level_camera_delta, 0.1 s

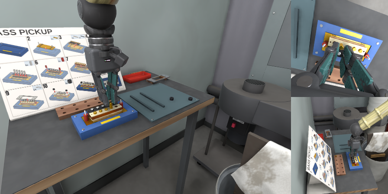R -115 203 412, -1 100 2, -80 1 -60, 14. Camera 274, 0 44 90, 100 -1 0

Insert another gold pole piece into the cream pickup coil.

R501493498503500502500
